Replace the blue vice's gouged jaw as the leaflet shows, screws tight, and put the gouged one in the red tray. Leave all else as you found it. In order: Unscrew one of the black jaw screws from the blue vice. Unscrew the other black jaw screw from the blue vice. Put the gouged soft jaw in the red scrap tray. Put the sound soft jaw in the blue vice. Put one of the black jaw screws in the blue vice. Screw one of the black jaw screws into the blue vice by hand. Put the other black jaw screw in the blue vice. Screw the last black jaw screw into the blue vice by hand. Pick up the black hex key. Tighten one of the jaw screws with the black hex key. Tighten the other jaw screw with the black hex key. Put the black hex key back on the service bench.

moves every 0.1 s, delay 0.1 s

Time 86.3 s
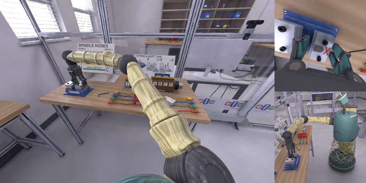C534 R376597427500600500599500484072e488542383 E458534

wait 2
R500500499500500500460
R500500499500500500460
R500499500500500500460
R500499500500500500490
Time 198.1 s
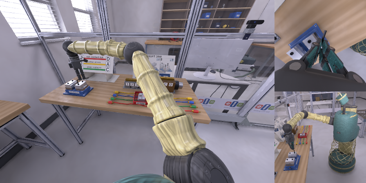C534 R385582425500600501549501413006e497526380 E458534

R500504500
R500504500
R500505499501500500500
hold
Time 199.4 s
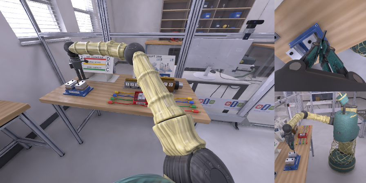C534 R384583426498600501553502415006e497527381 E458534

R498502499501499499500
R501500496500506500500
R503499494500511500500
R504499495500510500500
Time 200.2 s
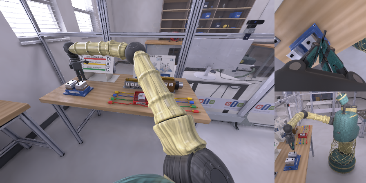C534 R385584425499600501545502411006e498526381 E458534

R496499504500489500500
R498500501
R500500497501501500500
R501499497501504500500
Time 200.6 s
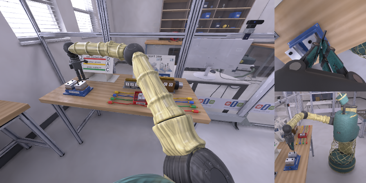C534 R384584426499600502552502415006e497527381 E458534

R501499498500504500500
hold
hold
R501500500
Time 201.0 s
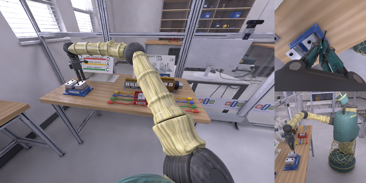C534 R385584425499600502549502413006e497527381 E458534

hold
R500500500
R499501500
hold
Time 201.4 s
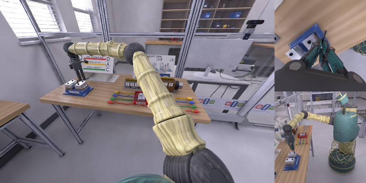C534 R385584426499600501549502413006e497527381 E458534

R500501499
hold
hold
R501501500500500500510
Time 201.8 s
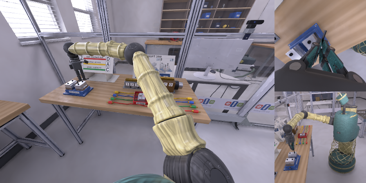C534 R385584425499600502549502413006e498527381 E458534

R502503501499500500507
R506506503498500501500
R509508505497500503500
R511507506497500504500
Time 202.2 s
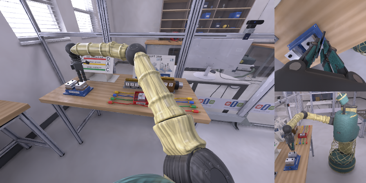C534 R387586427496600499549501413013e501529383 E458534

R509506505497500504487
R505503502
hold
hold
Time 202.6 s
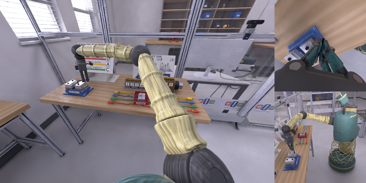C534 R389588428492600496549501413005e505530385 E458534

R501500499500502499500
R502499496501507497500e496492496
R503499492502514495500e494487493
R504499488502522494500
R504499485500528495500
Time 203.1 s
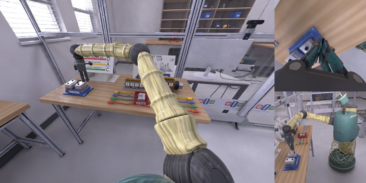C534 R390587426497600500536501407005e504525382 E458534

R503500482499532498500
R502501481499535499500
R500501480499536500500
R498502480499536500500
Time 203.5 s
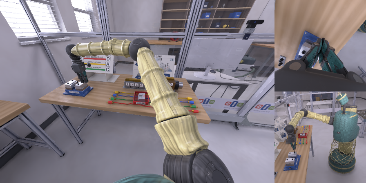C534 R390587419500600501490501400005e504520380 E458534

R495502481499536500500
R493502481499537500500
R490502482499537501500
R488502482499538501500
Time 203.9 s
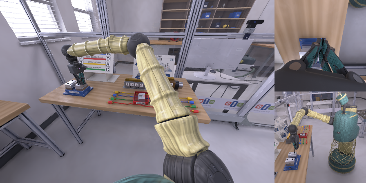C534 R388586412501600500443501418006e501515376 E458534

R485502484500538501500
R483502485500538501500
R480502487500538501500
R478502489500538501500e478491484
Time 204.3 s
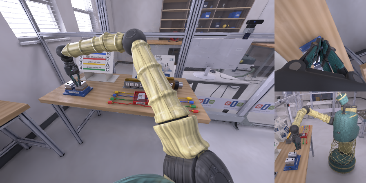C534 R383586407501600500410501456009e495511371 E458534

R477502491500536501500
R477502494500532501500
R478502496501529502500
R478502498501527502500
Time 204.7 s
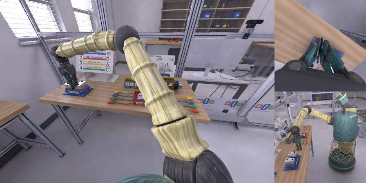C534 R377586406501600499400502500011e486509366 E458534

R479502500501525502500
R480502501501523502500
R482502502501520502500
R484502503501517502500
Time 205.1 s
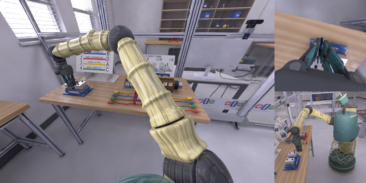C534 R372586406501600499405502530012e481510364 E458534

R485502503501513502500
R487502503502510501500
R488502502
R488502502501505502500
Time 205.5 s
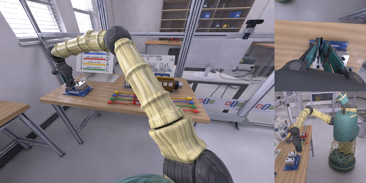C534 R371586406502600499409502541013e479510363 E458534

hold
hold
R491502501501498502500
R494502500501492502500
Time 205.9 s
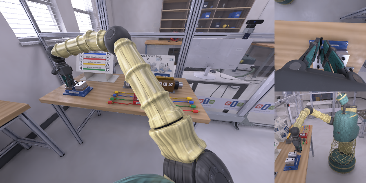C534 R371586406501600499408502538011e480510363 E458534

R497502499501491502500
R500502498501491501500
R501502498501492501500
R502501498500494501500
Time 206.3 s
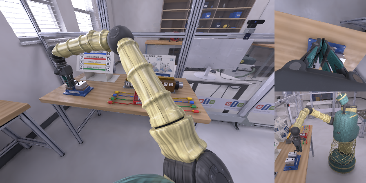C534 R373587406500600501402500522005e484510365 E458534

R502499499499496500500
R501497499
R501492499500498500500
R504489499500495500500
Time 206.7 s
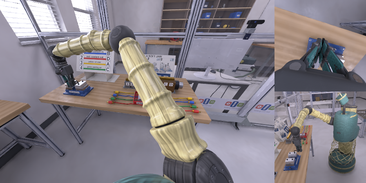C534 R373585406500600500401500517005e485509365 E458534

R510490500500485500500
R515495501500472500500
R521497505500460500500e524501513
R526499510500453500500e529505517
